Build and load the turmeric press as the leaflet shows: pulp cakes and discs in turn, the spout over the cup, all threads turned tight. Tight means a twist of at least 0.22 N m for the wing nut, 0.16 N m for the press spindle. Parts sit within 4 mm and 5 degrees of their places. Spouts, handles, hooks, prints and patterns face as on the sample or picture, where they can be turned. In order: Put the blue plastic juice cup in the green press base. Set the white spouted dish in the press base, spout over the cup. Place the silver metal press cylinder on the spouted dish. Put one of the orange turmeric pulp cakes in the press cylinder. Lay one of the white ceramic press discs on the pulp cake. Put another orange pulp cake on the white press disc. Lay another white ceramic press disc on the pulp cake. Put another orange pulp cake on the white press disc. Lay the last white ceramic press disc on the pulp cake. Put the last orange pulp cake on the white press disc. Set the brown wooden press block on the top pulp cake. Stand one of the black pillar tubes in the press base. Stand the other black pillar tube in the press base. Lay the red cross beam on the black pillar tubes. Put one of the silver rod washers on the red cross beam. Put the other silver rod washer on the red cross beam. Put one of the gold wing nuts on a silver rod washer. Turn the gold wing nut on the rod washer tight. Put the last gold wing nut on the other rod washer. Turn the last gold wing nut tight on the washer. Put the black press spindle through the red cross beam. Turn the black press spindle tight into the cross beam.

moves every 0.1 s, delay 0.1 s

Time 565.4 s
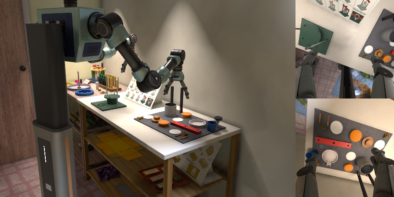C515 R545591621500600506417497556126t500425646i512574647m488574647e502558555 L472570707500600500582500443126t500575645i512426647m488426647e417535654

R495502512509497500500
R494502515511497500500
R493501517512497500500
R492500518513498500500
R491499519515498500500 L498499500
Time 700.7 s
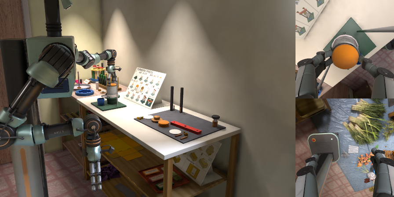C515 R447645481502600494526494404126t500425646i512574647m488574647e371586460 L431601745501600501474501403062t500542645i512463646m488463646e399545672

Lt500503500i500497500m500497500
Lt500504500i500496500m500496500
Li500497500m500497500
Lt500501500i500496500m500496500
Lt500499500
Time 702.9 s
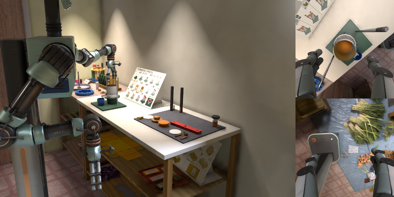C515 R447645482502600494526494404126t500425646i512574647m488574647e371586460 L431591745501600500474501403123t500570647i512430648m488431648e398542673

Lt500505498
Lt500502499
L501499497t500491500i500508500m500508500
L505500494t500487501i500512500m500512500
L511503487t500488500m500511499
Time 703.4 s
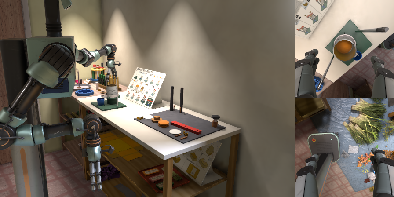C515 R447645482502600494526494404126t500425646i512574647m488574647e371586460 L431591745501600500474501403122t500570646i512431648m488431647e397543673

L519506478t500491499i500510499m500510499
L526509469t500494499i500510499m500511499
L531512463500499499500t500495500i500510500m500512500
L534515460t500494500i500511500m500511500
L535517460499500498500t500493500i500505500m500506500
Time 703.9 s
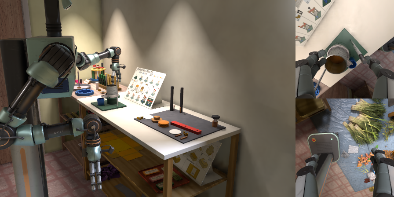C515 R447645481502600494526494404126t500425646i512574647m488574647e371586460 L444596731501600501475501403092t500557645i512447647m488449646e391550671

L536518460t500492500i500505500m500504500
L535519461t500497500i500501500m500501500
L535519461500500499500t500497501i500507500m500507500
L535519461t500499500i500502500m500501500
L534518462500500499500t500498500i500502500m500502500
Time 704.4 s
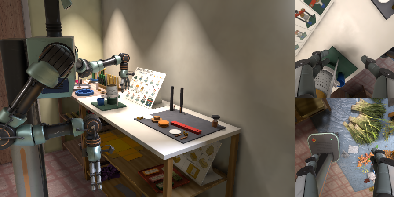C515 R447645482502600494526494404126t500425646i512574647m488574647e370586460 L463607710502600501474501403077t500550646i512455647m488456646e398564664

L534518462500500498500t500489499i500507499m500506500
L534519461t500498500i500499500m500498500
L534519461
L535519461500500499500t500503500
L534519461
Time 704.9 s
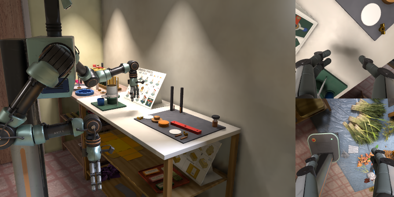C515 R447645481502600494526494404126t500425646i512574647m488574647e370586460 L482618690504600500474501403073t500546646i512456647m488456646e412576652

L535519461500500499500
L534519462
L532519464500500499500
L527517468
L520512477
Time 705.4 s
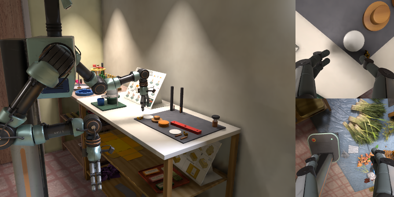C515 R447645481502600494526494404126t500425646i512574647m488574647e370586460 L500629670505600500475501403075t500546645i512455647m488455646e426582636

L513508484500500499500
L506503492
L501501497
L500500499
hold
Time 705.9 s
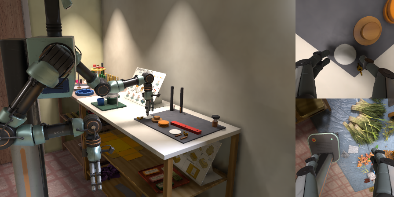C515 R447645481502600494526494404126t500425646i512574647m488574647e370586460 L505632664506600500475502403075t500546645i512455647m488455646e429582632

hold
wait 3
L498499501
hold
hold
hold
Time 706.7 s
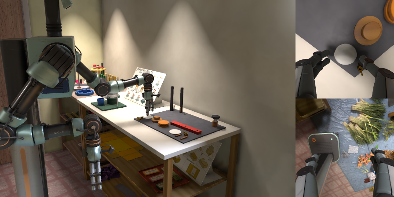C515 R447645481502600494526494404126t500425646i512574647m488574647e370586460 L505632664506600500475502403075t500546645i512455647m488455646e429582632

L499503499
L499508499
L499512498
L500514499
L499512499
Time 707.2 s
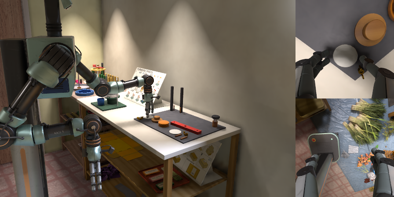C515 R447645481502600494526494404126t500425646i512574647m488574647e370586460 L505638664506600500475502403075t500546645i512455647m488455646e429583632

L500507499
L499503499
hold
hold
L499502499t500496496i500504496m500505496
L499505499t500495495i500505495m500505495
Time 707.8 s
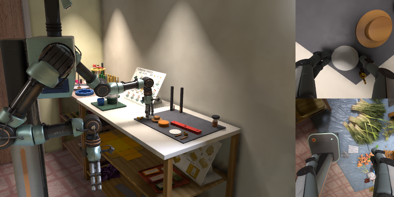C515 R447645481502600494526494404126t500425646i512574647m488574647e370586460 L505640664506600500475502403075t500546645i512455647m488455646e429583631

L499507500t500493493i500505493m500506493
L500507501t500492493i500504493m500505493
L500508501i500504493m500505493
L499508501501500499500t500496500i500505493m500500501
L499508501t500499505i500505494
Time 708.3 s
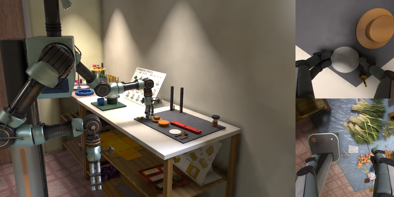C515 R447645481502600494526494404126t500425646i512574647m488574647e370586460 L505642664506600499474501403063t500542636i512463637m488461637e430582631

L499510501t500499504i500500499m500502501
Lt500493502i500501501m500506497
Li500501502
Lt500491499i500503499m500506496
Lm500505497
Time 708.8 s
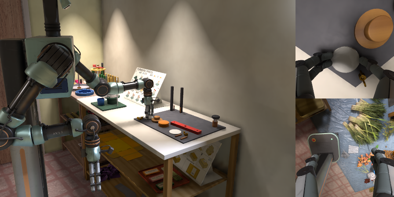C515 R446645481502600494526494404126t500425646i512574647m488574647e370586460 L505641663507600498474500403060t500543638i512467634m488464636e430582631

L499512502503500500500
L499511503i500501499
Lt500491500i500501499m500506498
Lt500491499m500506497
hold
L499509503i500501499
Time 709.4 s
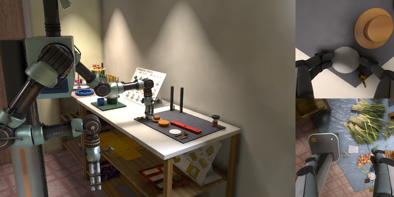C515 R447645481502600494526494404126t500425646i512574647m488574647e370586460 L505642663506600498474500404059t500542636i512470632m488464634e430582631

L499507504
L499506504
L499505503
hold
L499504502
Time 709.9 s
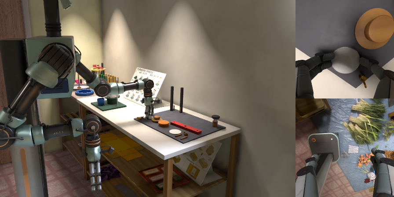C515 R447645481502600494526494404126t500425646i512574647m488574647e370586460 L505642663506600499474500403058t500542635i512471631m488463633e430583631

L499503503m500507498
hold
L498502502
L498501502
hold
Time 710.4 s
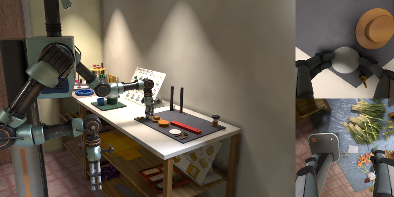C515 R447645481502600494526494404126t500425646i512574647m488574647e370586460 L505642663506600499474501403057t500541636i512471631m488463633e429583631

L499500502
L499500501
L499499501
hold
L499498500
L499497500
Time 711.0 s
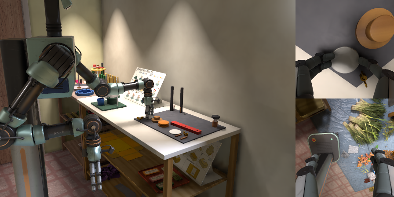C515 R447645481502600494526494404126t500425646i512574647m488574647e370586460 L505642664506600500474502403057t500540636i512471631m488462633e429583631

L499495500
L499492500
L499488499
L499486499t500491496i500503498m500511496
L499487499
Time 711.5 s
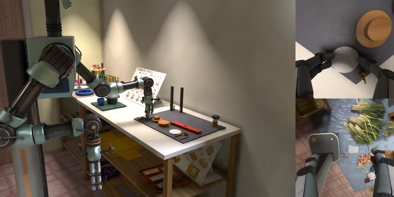C515 R447645481502600494526494404126t500425646i512574647m488574647e370586460 L505638664507600501474502403056t500539637i512471631m488463633e429583632

L499491500t500490495m500512496
L500494500
Lt500489496i500502500m500514496
hold
L499499499
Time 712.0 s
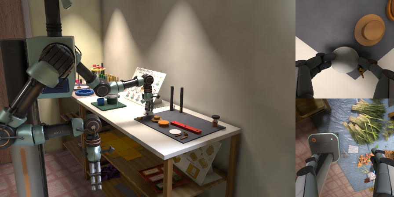C515 R447645481502600494526494404126t500425646i512574647m488574647e370586460 L505635664507600501474502403054t500539635i512475629m488462633e429583632

hold
L498498500
L496495502
L493491507500499500500
L486484514
L480477521500499500500
L474471527499498500500
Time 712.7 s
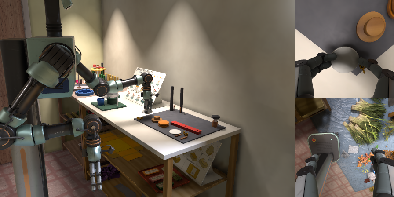C515 R447645481502600494526494404126t500425646i512574647m488574647e370586460 L503631667507600501475502403054t500539635i512475629m488462633e426582635

L471468531499498500500
L469465533499498500500
L469466531499498500500
L469465531499498500500t500488497i500501500
L469464533499498500500
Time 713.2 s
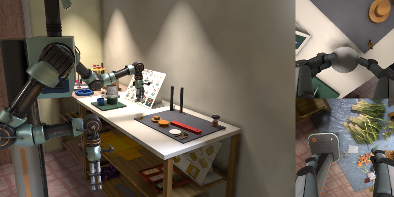C515 R447645481502600494526494404126t500425646i512574647m488574647e370586460 L486613685507600499478501402054t500539635i512475629m488462633e411574654

L470465532499498500500
L469465532500498500500
L469464532500498500500
L469464532499498500500
L469465532499498500500
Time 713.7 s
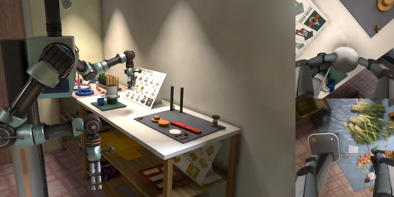C515 R447645482502600494526494404126t500425646i512574647m488574647e370586460 L470594703507600498482500402053t500539635i512476629m488461633e400559667

L469466532500498500500
L468467533500498500500
L466471534500498500500
L465480536500498500500
L463488538500498500500
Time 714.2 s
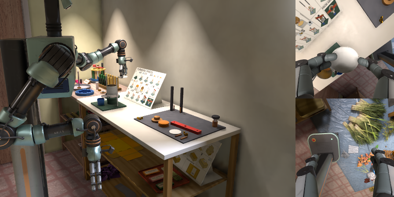C515 R447645482502600494526494404126t500425646i512574647m488574647e370586460 L453579722508600497486498401053t500539635i512476629m488461633e393545673

L463497539500498500500
L465505537500498500500
L473523529500498501500
L480539521500498501500
L486544515
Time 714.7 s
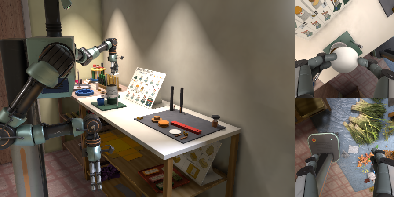C515 R447645482502600494526494404126t500425646i512574647m488574647e371586460 L436584741508600496490497401053t500539635i512476629m488461633e397541673

L490538511500499500500
L494526506
L497514501
L498506499501499501500
L499502499
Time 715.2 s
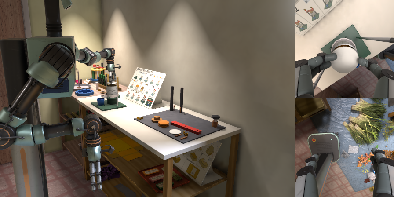C515 R447645482502600494526494404126t500425646i512574647m488574647e371586460 L432599745508600495491496401053t500539635i512476629m488461633e402541673

hold
hold
hold
hold
hold
L500498496
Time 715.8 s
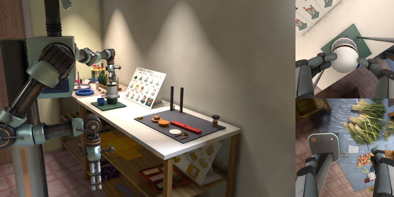C515 R447645482502600494526494404126t500425646i512574647m488574647e371586460 L432600746507600496492496400053t500539635i512476629m488461633e403541673

hold
hold
hold
L499501499
L498505499500500501500
L499507499
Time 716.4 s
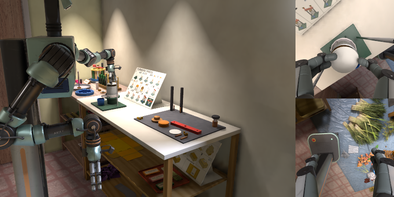C515 R447645482502600494526494404126t500425646i512574647m488574647e371586460 L432601745507600496492496400053t500539635i512476629m488461633e402541672

L500506498
hold
L499499499500501500500
hold
L499498498500500500500
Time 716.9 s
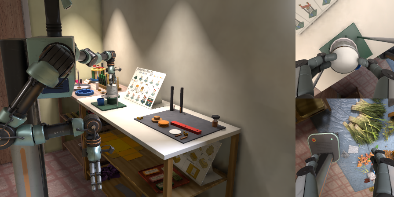C515 R447645482502600494526494404126t500425646i512574647m488574647e371586460 L432603745507600495491496401053t500539635i512476629m488461633e405540672

hold
hold
L499496499t500491497m500511497
L499493499t500497499m500504499
L499491498t500501501i500499500m500499501
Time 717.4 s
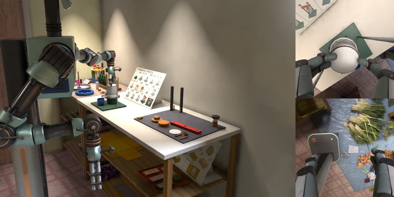C515 R447645482502600494526494404126t500425646i512574647m488574647e371586460 L432603745506600495491496400053t500539635i512476629m488461633e404540672

L499490498t500503503i500498500m500498503
L499487498t500504505i500496500m500496505
L499482498t500507509i500484514m500495511
L499482498t500508508i500481517m500492511
L499485498t500504505m500496507
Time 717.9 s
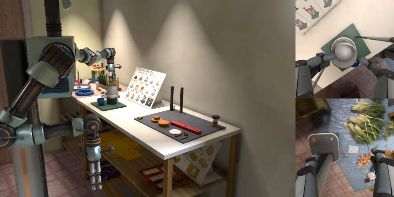C515 R447645482502600494526494404126t500425646i512574647m488574647e371586460 L432597745506600495491496400063t500544640i512470633m488457639e402540673

L499490499i500493505m500499503
Lt500498500i500497502
Li500498501
hold
Lt500501500
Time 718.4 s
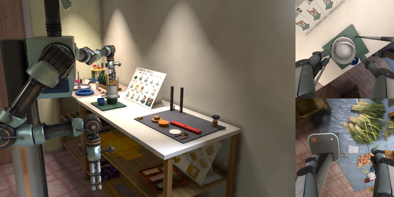C515 R447645482502600494526494404126t500425646i512574647m488574647e371586460 L432593745506600495491496400077t500547645i512453647m488452646e402539673

hold
Lt500506501i500495501m500496501
Lt500514503i500487502m500488502
Lt500522501i500480501m500479501
Lt500519500i500480499m500479499
Lt500513498i500486498m500486498
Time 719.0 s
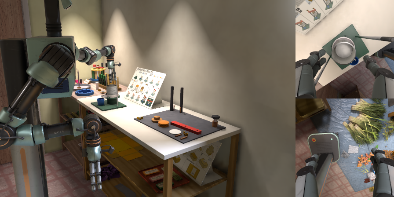C515 R447645482502600494526494404126t500425646i512574647m488574647e371586460 L432593745506600495491496400104t500561648i512440648m488440648e402539673

Lt500507499m500493499
Lt500504499
hold
L500498498t500495499i500505500m500506500
L503499494t500488500i500512500m500512500
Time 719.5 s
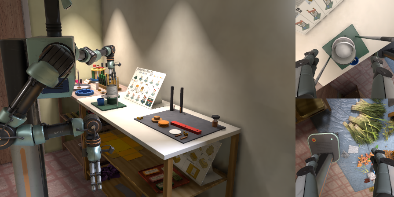C515 R447645482502600494526494404126t500425646i512574647m488574647e371586460 L432593745506600495491496400126t500575646i512427647m488426647e402539673

L508501488i500512500m500511500
L515503480501502500500t500490500i500511500m500511500
L522504471500503500500t500493500i500511500m500511500
L528507462500503500500t500494500i500511500m500511500
L532508458500503500500t500495500i500504500m500504500
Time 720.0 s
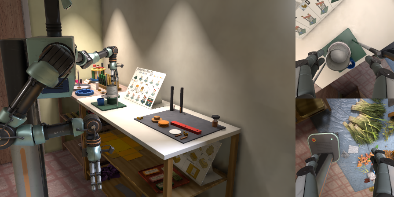C515 R447645482502600494526494404126t500425646i512574647m488574647e371586460 L439595738506600496489496401101t500560646i512443647m488442647e394546672

L534509456500504500500t500494500i500504500m500504500
L535510455500504500500t500496500i500500499m500500499
L534511457500503500500i500506500m500506500
L535512456500503500500t500500499i500501500m500502500
L534511457500504500500t500498499i500501500m500501500
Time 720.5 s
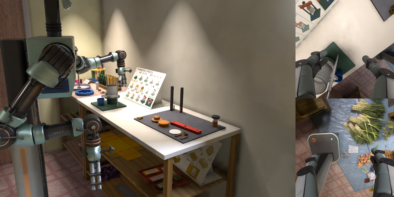C515 R447645481502600494526494404126t500425646i512574647m488574647e370586460 L458602713504600497482497402086t500553646i512451647m488450647e393558668

L534511456500504500500t500490500i500507500m500507500
L534511457501503500500t500497500i500499500m500500499
L535511457501503500500m500499500
L534510457500504501500
L534511455500504501500
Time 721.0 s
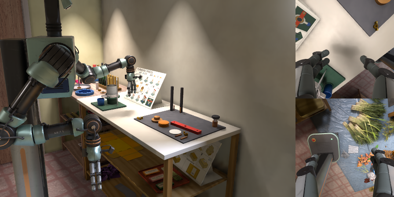C515 R447645481502600494526494404126t500425646i512574647m488574647e370586460 L477608690503600497476498403080t500549646i512452647m488452646e408572656

L533511456501504500500
L534511457501504500500
L533511457501503501500
L533511457501503501500
L533511457501504500500
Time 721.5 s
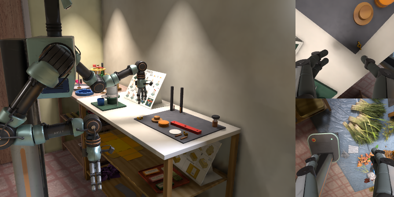C515 R447645481502600494526494404126t500425646i512574647m488574647e370586460 L495615666502600498469499405082t500550646i512451647m488451647e426581637

L534512457500504500500
L535512456500504500500
L534511456501504500500
L533511458501503500500
L533511457501503500500
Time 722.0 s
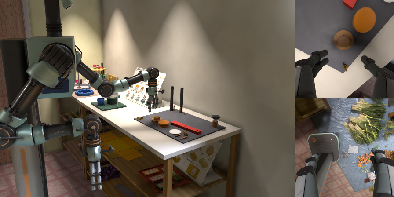C515 R447645481502600494526494404126t500425646i512574647m488574647e370586460 L512621646501600499463499407082t500550646i512451647m488451647e438581622

L529510462501503500500
L524508468500503500500
L517505478500502500500
L509502488
L504501495
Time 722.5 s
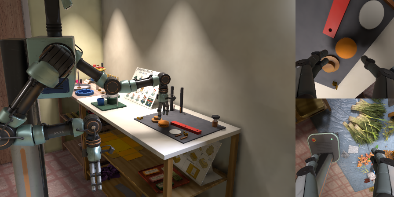C515 R447645481502600494526494404126t500425646i512574647m488574647e370586460 L527626627500600500458500409082t500550646i512451647m488451647e450573608

L501500498
hold
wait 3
L499499501
L499500502
hold
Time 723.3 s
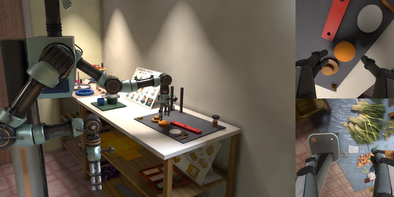C515 R447645481502600494526494404126t500425646i512574647m488574647e370586460 L528627626500600500458500409082t500550646i512451647m488451647e450573608

hold
hold
L498502499
L498507499500501500500
L498514499
L499517499
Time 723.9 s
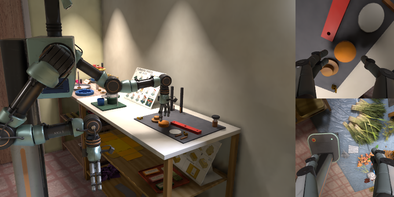C515 R447645481502600494526494404126t500425646i512574647m488574647e370586460 L528629626500600500458500409082t500550646i512451647m488451647e450573608

L499516499
L499510500
L499504500
hold
hold
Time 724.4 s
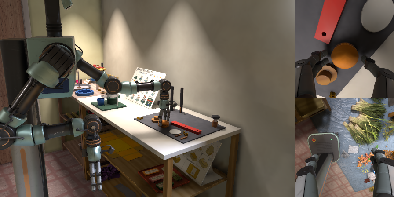C515 R447645481502600494526494404126t500425646i512574647m488574647e370586460 L528636626500600500458500409082t500550646i512451647m488451647e450573608

Lt500496500i500504500m500504500
Lt500495500i500505500m500505500
Lm500505500
Li500505500m500505500
Li500505500m500505500
Lt500498500i500505500m500505500
